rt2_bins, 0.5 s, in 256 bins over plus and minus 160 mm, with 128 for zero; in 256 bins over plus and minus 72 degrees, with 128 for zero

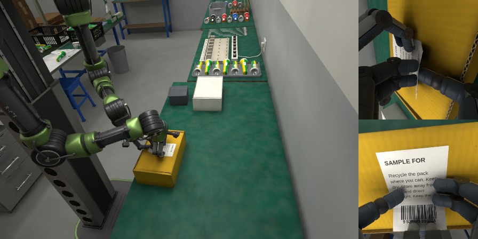R 403 2 87, -6 1 -100, -4 -100 -1, 35, tips 0 -26 127, 12 27 128, -12 25 129. L 362 2 103, 74 -3 -67, -67 4 -74, 0, tips 0 6 129, 12 -7 130, -12 -7 131. Base. Camera 669 -631 796, -20 75 -63, 98 17 -11

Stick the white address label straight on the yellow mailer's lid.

0 128 128 128 128 128 128 199 128 128 129 128 128 128 128 129 129 131 128 134 128 123 128 239 128 137 130 128 120 130 128 120 130 128 128 128
